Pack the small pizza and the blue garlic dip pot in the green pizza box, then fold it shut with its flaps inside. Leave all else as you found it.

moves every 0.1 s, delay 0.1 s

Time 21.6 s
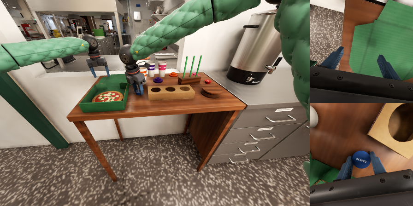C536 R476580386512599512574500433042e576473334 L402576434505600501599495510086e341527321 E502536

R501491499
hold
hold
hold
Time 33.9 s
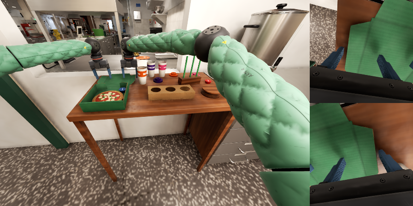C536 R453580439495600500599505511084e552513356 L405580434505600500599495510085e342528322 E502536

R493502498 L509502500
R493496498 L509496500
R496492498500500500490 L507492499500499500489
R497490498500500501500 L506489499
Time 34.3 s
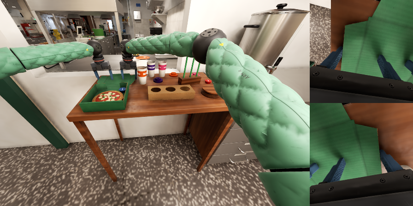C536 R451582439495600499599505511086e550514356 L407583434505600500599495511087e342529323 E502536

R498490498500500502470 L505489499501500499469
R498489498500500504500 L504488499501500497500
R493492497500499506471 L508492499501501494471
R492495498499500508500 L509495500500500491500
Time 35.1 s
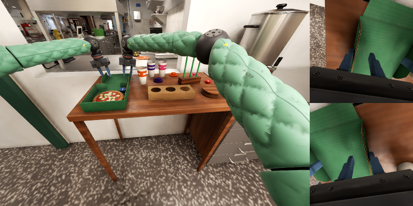C536 R447577439482598498598518510038e554515357 L411577435518598502598482511038e341529322 E502536

L510498499
R505499498500500498500 L497498497500500502500
R518499500501500493500e490500499 L485498496499500507500
R526498501501500491500e493497498 L476498496499500509500
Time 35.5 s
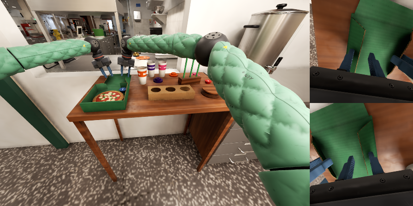C536 R444576438478597497597522510036e554517357 L414576435522598502597478511037e341530322 E502536

R528496502501500491506 L474496496499500509506
R521488502501500493500 L480489497499500507500
R511482499501499495506 L490482499499499505510
R499481493503497497500 L496479510499492504500e518489517
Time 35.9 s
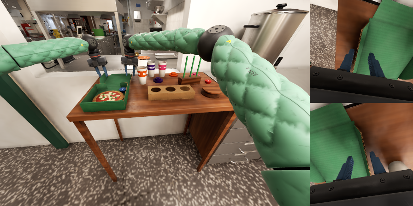C536 R453575440490599499599510510042e555512356 L404575434510599501599489511039e340528320 E502536

R490483488505494499500 L498480523498484504500
R483489485507491500500 L501485532497477504500
R480494484508489501495 L504492535496472504500
R477497484508488502500 L507494533496469504500
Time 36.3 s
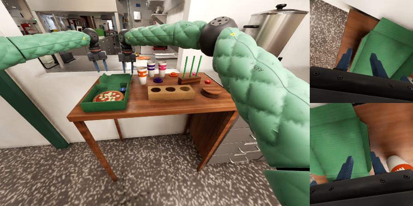C536 R450569436492600504598507519043e554507354 L403568443505600499595495530046e348523327 E502536

R479497486507489502493 L510495527496470504503
R479498487507490501500 L512496522496470504500e541497529
R479498489507490501500e484503500 L514497520497470504500
R479500491507490501500 L515498517497469504500
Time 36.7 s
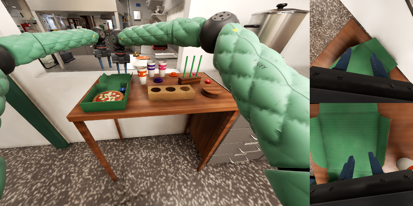C536 R440568430489598514594506535036e553504353 L406567455501600493573503568049e363520338 E502536

R481500493507491502496 L516501514496469504500
R481503494506491502500 L517504512496469504500
R481505496506491502500 L519507511497469504500
R482510498506492501500 L519513506497470504500
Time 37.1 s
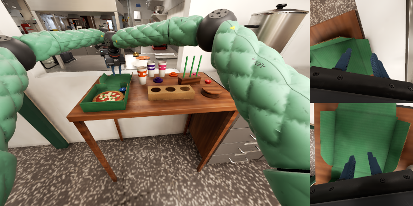C536 R432569428485596521588504548032e550503352 L412567462500599488535511593049e376519346 E502536

R483514500506492501500 L519518502496471503500
R486518503505494501500 L516522498497477502500
R491518505503496501497 L511522495498485502500
R496511503502498500497 L506514495499492501500
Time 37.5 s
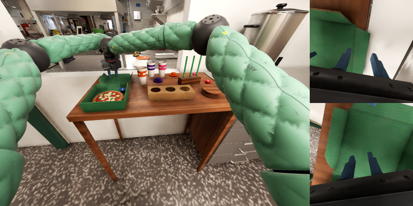C536 R424576428481594527582501557032e546507353 L419575464502599483496517598049e382522350 E502536

L503503497
hold
hold
R501499499
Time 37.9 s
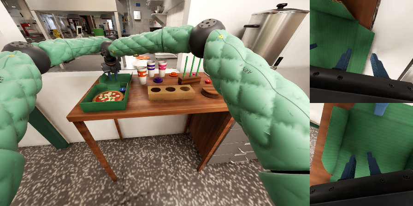C536 R423579429480594528581499559029e545508354 L421579463502598482489518598049e381524350 E502536

hold
L501499499
R501498499
hold
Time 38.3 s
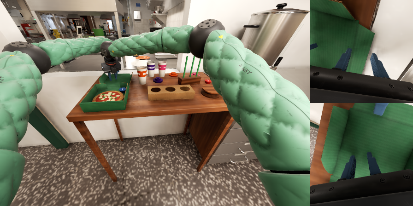C536 R423579429480594528581500559029e545509354 L421579463502598482489518598049e381524350 E502536

hold
hold
R501498499
L501498498
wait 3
R502504499500500501500 L501504498
R502509500 L501509498501500501500
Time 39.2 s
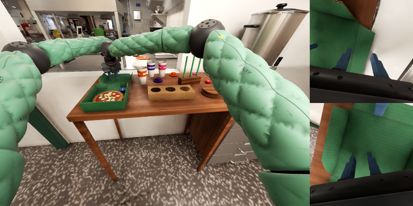C536 R423579429480594528581500559029e545509354 L421579463502598482489518598049e381524350 E502536

R502511500 L501510499
R501510499 L501507498e510508507
R501508499e492512503 L502503495
R501510499 L502499493
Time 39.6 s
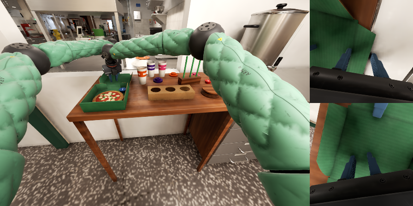C536 R423582430479594528581500559029e546510355 L421583463501599483489517598050e380525351 E502536

R501510500 L501499492
L501499493
R501510501 L501496494
L501492494
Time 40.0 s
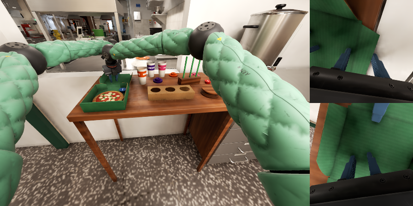C536 R423582430479594528581500559029e545510355 L421584461501599484489516598053e378524350 E502536

L501488493499500500497
L502486492
L502487491
L502489490
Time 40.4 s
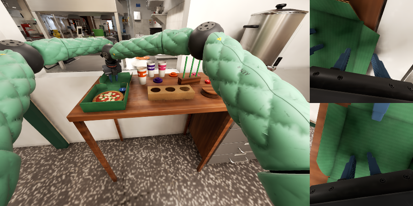C536 R423582430479594528581500559029e545510355 L421579460501599485489515598053e377522348 E502536

R501510500 L502491489
L502492488
L502494487
L502496488498500499493
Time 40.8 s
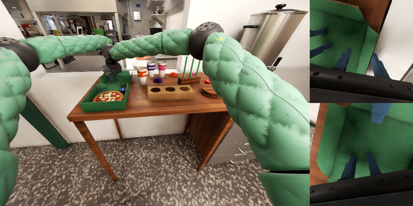C536 R423582430479594528581500559029e545510355 L421576457501599485489515598051e375521347 E502536

L501500492501500493500
L501503498504499487486
R501509499 L500505501507498481500
L500505502509498478491
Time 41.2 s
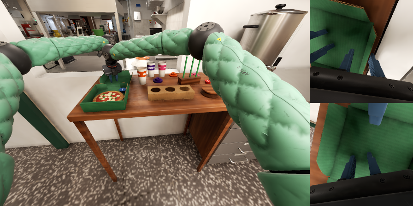C536 R423582430479594528581500559029e545510355 L422576456510599488490513599037e369522344 E502536

L500505502510498477500
L500504502510498478483e474527486
L500502501508498482500e482523492
L500500500505499489488
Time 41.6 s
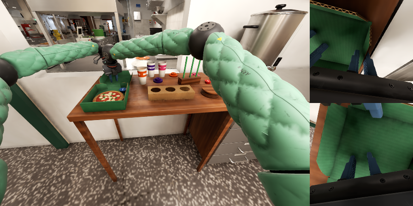C536 R423582430479594528581500559029e546510355 L422579457543590503489502599013e356532337 E502536

R502509499 L502499500502500495500
hold
L501499499
hold
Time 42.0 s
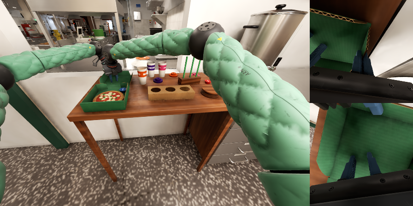C536 R423582430479594528581500559029e546510355 L422579458549587505489500599002e352535335 E502536

hold
R501506499
R501502498499500500507
R502494496502502500500 L501498499
R504484493505504502523
R506474487510508504500
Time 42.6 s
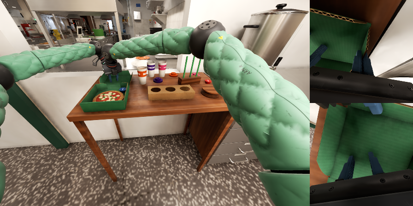C536 R424581429480593530582499557046e546509354 L422579457549587505489501599002e352535334 E502536

R509470481515512506519
R509472476519515507500
R509477476520516508519e493453473
R510482475520517508500 L501498499
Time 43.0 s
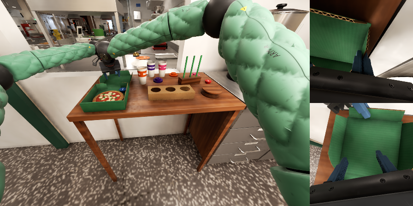C536 R427571422479582554591496541081e551492347 L422579457549587505489500599002e352535334 E502536

R511489474519517508515
R511498474518516508500
R510505473517514507505
R509509475512510505500
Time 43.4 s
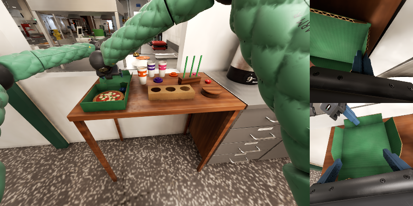C536 R431567412486561578598498519110e546473335 L422578457549587505489500599002e352535334 E502536

R506509478507506503500
R505506482504503501500
R503502485
R502500488
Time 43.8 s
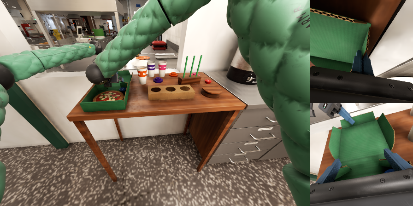C536 R433571404490552585599500511109e541471331 L422578457549587505489500599002e353535334 E502536

R502500492
R501501496
hold
R500501499499500500500
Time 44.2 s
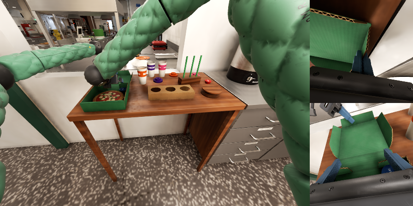C536 R433570401490552585599500511110e541470331 L422578457549587505489500599002e352535335 E502536

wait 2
L501492498502500499500
L501485497504500500500
L501473495507500500500
L502465492509500500500
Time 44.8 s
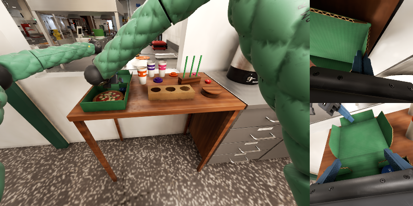C536 R433570401490553585599500511110e541470331 L422576457549587507489498599002e351534333 E502536

L503459489510500500500
L503458487510500500500e490488487
L504459484510500500500
L503460482511500501500
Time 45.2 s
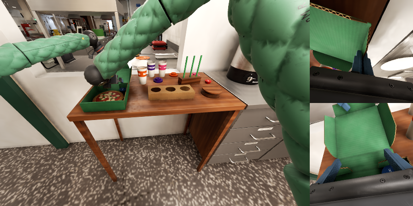C536 R433571401490553585599501511110e541470331 L422561454548586519489484598002e346528327 E502536

L504462479511500501500
L504463477510500500500
L504465474510500500500
R501500499 L505466472510500500500e484496478
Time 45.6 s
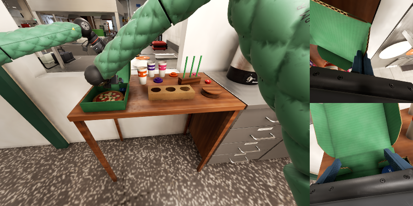C536 R433571401490553585599501511110e541470331 L423548447546583531489471595002e339524318 E502536

L505469470510501500500e484496477
R501497498 L505472470510501500500
R501490497 L504475471509500500500
R502482493 L504479473507500500500
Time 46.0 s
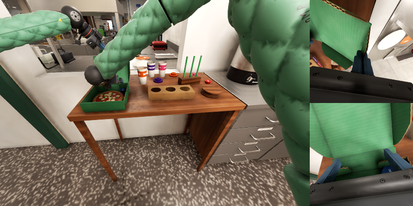C536 R433571401490553584599501511110e541470331 L425534434545578544490455589002e332521308 E502536

R504475482499500500500 L504484478506500500500
R505473469498500500496 L503489484504500500500
R506475454496500500500e505481483 L503493489503501499500
R507481441494500499491 L502495493502500499500
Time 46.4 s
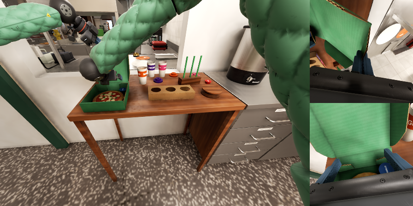C536 R434562395490554584599500511110e545464327 L426527426544574551491447585002e328522302 E502536

R508486433493500499500 L501496494
R508492431492500499495 L501496494501500500500
R508500430490500499500e503490489 L502496495502500500500
R508508434489501499495e499494493 L502496494
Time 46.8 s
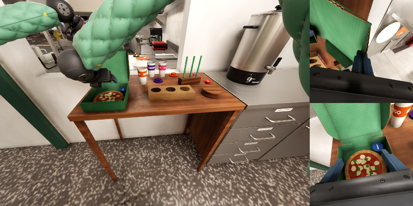C536 R437556369491561578599500511096e549455318 L426526423544573552491446583002e327522300 E502536

R507521441490501499500e493502501 L502496493502500499500
R506532453491500499500e487510510 L502496493502500499500
R504537472493500499500 L502495492502500499500
R502534490496500499500 L502494490502500500500
